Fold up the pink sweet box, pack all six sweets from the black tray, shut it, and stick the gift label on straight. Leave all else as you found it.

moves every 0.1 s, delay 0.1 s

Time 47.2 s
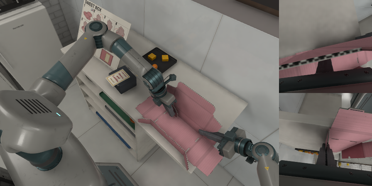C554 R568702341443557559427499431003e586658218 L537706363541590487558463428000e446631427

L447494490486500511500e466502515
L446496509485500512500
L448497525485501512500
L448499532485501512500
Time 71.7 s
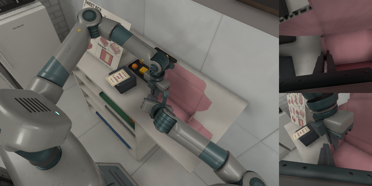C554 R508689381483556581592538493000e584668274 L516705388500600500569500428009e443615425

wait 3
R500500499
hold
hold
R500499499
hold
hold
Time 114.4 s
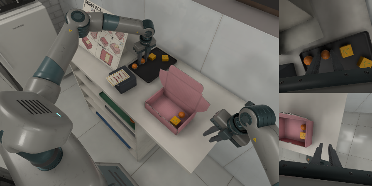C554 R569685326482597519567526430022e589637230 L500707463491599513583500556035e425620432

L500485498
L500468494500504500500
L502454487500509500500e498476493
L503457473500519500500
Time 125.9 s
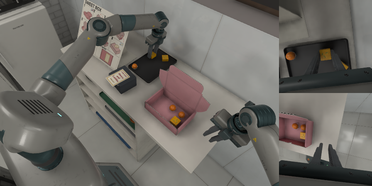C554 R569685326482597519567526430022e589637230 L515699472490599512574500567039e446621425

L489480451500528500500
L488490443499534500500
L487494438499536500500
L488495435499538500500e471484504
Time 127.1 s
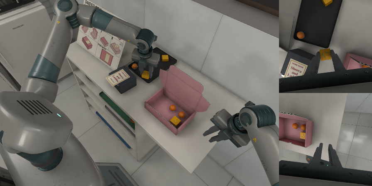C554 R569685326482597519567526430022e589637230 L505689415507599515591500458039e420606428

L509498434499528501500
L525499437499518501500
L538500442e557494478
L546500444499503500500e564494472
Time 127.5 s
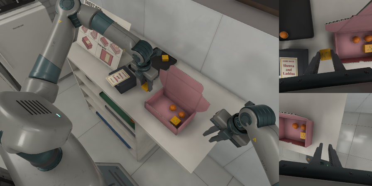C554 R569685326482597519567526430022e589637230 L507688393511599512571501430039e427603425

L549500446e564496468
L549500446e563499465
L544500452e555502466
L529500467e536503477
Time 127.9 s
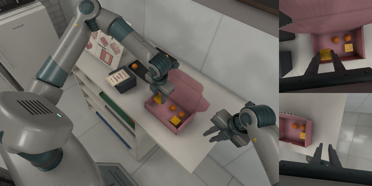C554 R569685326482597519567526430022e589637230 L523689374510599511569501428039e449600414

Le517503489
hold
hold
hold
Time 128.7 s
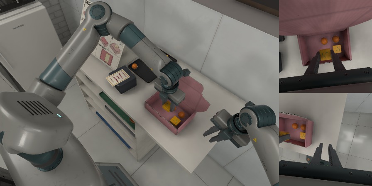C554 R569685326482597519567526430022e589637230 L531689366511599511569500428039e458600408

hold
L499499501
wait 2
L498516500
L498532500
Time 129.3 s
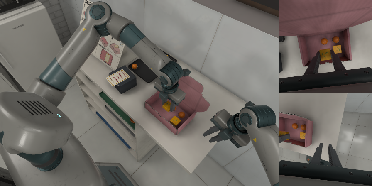C554 R569685326482597519567526430022e589637230 L531689366511599511569500428039e458601408

L498543500
L499542500e512523503
L499533500
L498523499
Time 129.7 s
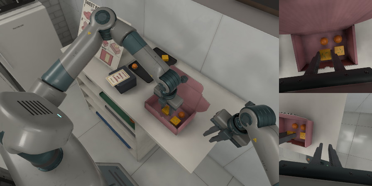C554 R569685326482597519567526430022e589637230 L531701366511599511569500428039e461607410

L498512499
hold
hold
hold
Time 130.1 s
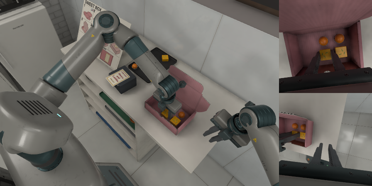C554 R569685326482597519567526430022e589637230 L531708366511599511569500428039e463610410

L499500500500500500510
hold
hold
hold
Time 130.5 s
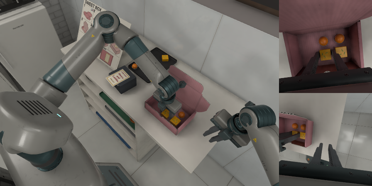C554 R569685326482597519567526430022e589637230 L531708366511599511569500428049e463611410

L498498500
L498493500
L499484500
L499465501
L496448503
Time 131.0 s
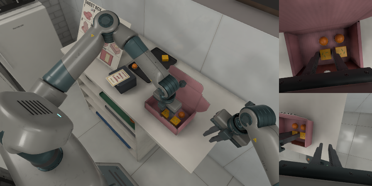C554 R569685326482597519567526430022e589637230 L531706366511599511569500428049e462610410

L484449515e471474508
L469462530e457481519
L457480543e446492529
L451491550e441500532
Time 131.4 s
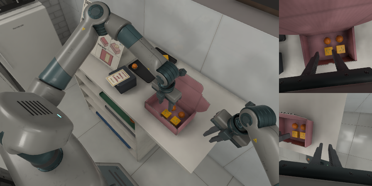C554 R569685326482597519567526430022e589637230 L525690372511599511569500428049e448601415

L449497552e438506532
L450499553e438509529
L462500556500496500500e447511523
L478502560500492501500
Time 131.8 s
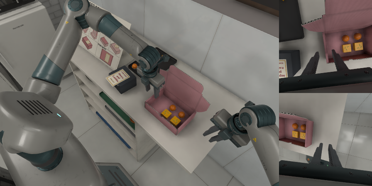C554 R569685326482597519567526430022e589637230 L511688388511599511569500428049e432602423

L499503564500487501500
L516504565501483501500
L526505566501480500500e515512501
L529505565501478500500
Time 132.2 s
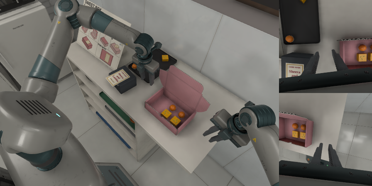C554 R569685326482597519567526430022e589637230 L508689409509599511578500437049e422607428

L530504566501478500500
L530504566501478500500
L531504566502478499500
L531504565502478499500
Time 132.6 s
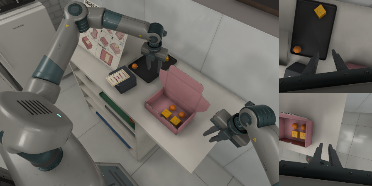C554 R569685326482597519567526430022e589637230 L519692435505599513593501462049e433613427

L531504563502479499500e547520487
L529504561502480499500e552523484
L525503551502483499500e549522482
L519502539502487499500
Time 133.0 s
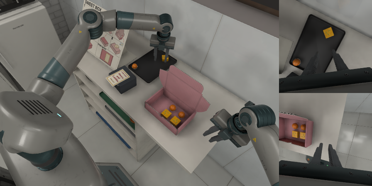C554 R569685326482597519567526430022e589637230 L529693456501599514599501486049e448620423

L515501530502490499500
L513501526501491499500
L513501525501492500500
L509501518501494500500
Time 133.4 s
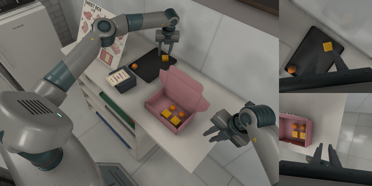C554 R569685326482597519567526430022e589637230 L534694467500599515600500497049e457624419

hold
L501499502
hold
hold
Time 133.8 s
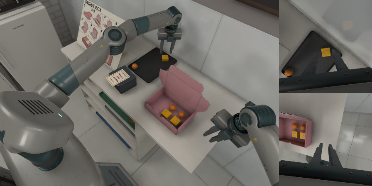C554 R569685326482597519567526430022e589637230 L537694471499599515600501502049e466629413

hold
hold
hold
L497499498
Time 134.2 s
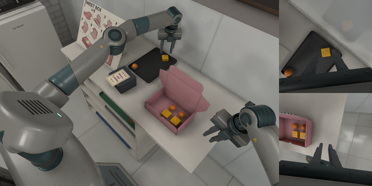C554 R569685326482597519567526430022e589637230 L537694471499599515600501502049e467629413

hold
L497499498
hold
hold
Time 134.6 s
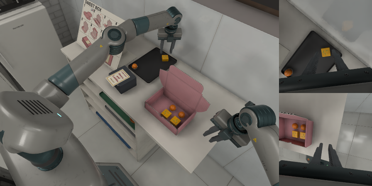C554 R569685326482597519567526430022e589637230 L537694471499599515600500502049e466629413

L497510498
L498519498
L497525498
L498524498
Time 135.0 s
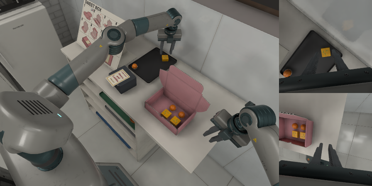C554 R569685326482597519567526430022e589637230 L537697471499599515600501502049e465630414

L498520498
L497516498
L497510499
hold
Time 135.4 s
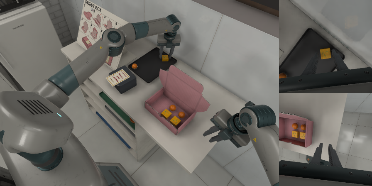C554 R569685326482597519567526430022e589637230 L537705471499599515600501502049e464634415

hold
hold
L498499499500499500497
hold
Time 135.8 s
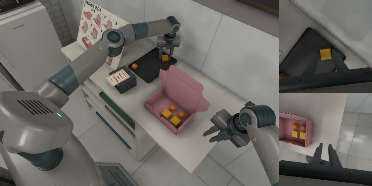C554 R569685326482597519567526430022e589637230 L537706471499599515600501503047e464634416

L498499499500500500497
hold
L498499499500500500497
hold
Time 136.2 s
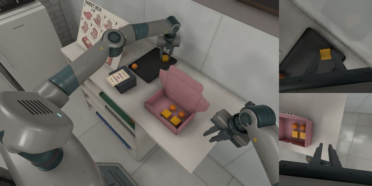C554 R569685326482597519567526430022e589637230 L537706471499599515600501503041e465634416

L498499499500500500497
hold
L498499499500500499497
hold
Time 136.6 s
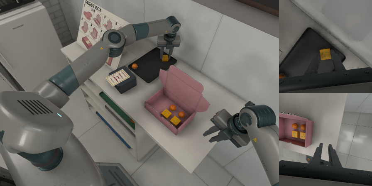C554 R569685326482597519567526430022e589637230 L537706471499599515600501503040e465635415

hold
hold
L498498499
L498493499
L497485498
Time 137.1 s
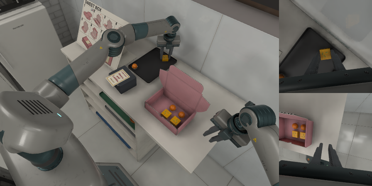C554 R569685326482597519567526430022e589637230 L537706471499599515600500503039e464634416

L495467493500502500500
L492453485500505500500
L487458475500508500500
L482474466500511500500
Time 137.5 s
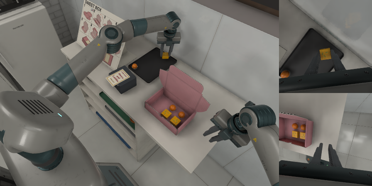C554 R569685326482597519567526430022e589637230 L536698469500599515600500501039e461628417

L479489461500512500500
L476495454499515500500e459476515
L473496445499517500500e458479514
L469497437499520500500e458480512
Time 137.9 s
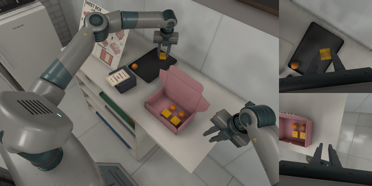C554 R569685326482597519567526430022e589637230 L530691457502599516599500487039e446617423

L466497433499522500500e460483510
L465497431499522501500
L465497430498522501500
L466498429498523501500
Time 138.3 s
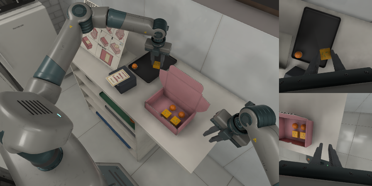C554 R569685326482597519567526430022e589637230 L520690435506599516593500463039e431610427

L466498430498523501500e478491503
L468498429498523501500e485490500
L473497428499522501500e494489497
L488499429499518501500e513490492
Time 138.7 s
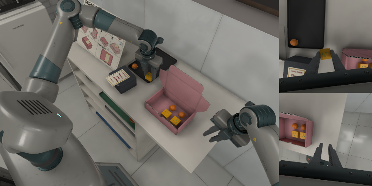C554 R569685326482597519567526430022e589637230 L509689412510599513580500440039e423606428

L511499432e538491485
L532501436e557492478
L545502440e567495472
L541501452e556497474
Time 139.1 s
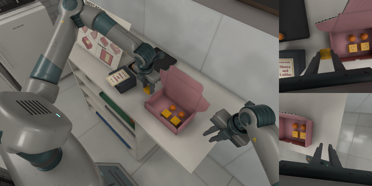C554 R569685326482597519567526430022e589637230 L510689389511599512570501428039e432601423

L525500471
L510499487
hold
hold
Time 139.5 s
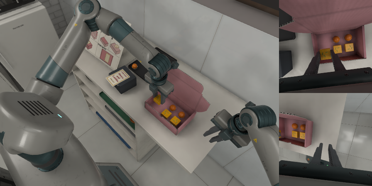C554 R569685326482597519567526430022e589637230 L521689376510599511570501428039e446600416

hold
hold
hold
L498499501
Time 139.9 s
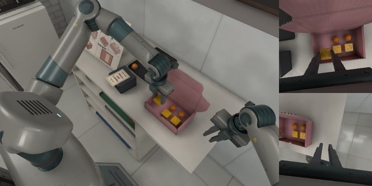C554 R569685326482597519567526430022e589637230 L521689376510599511570501428039e446600416

L499499502
hold
hold
hold
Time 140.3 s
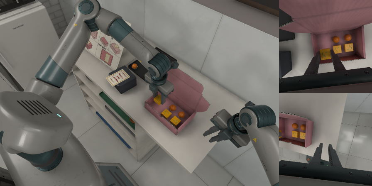C554 R569685326482597519567526430022e589637230 L521689376510599511570501428039e446601416

hold
L498515500
L498531500
L498540500
L499537500e510520504
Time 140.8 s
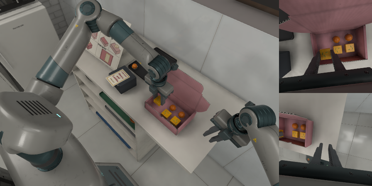C554 R569685326482597519567526430022e589637230 L521694377510599511570501428039e447603417

L499529499
L498520499
L498512499
hold
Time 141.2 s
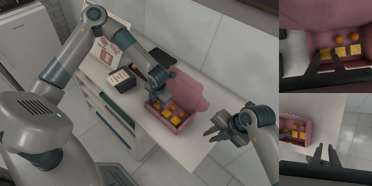C554 R569685326482597519567526430022e589637230 L521705376510599511570501428039e450609418

L499501500
hold
hold
L499499500500500499510
hold
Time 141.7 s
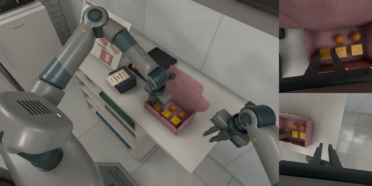C554 R569685326482597519567526430022e589637230 L521706376510599511570501428039e451610418

hold
hold
L499496500
L499490500
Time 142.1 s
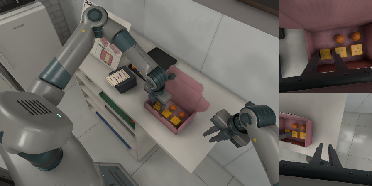C554 R569685326482597519567526430022e589637230 L521706376511599511570500428049e451610418

L498475501
L497454502
L488448511e474474502
L472459527e458482512
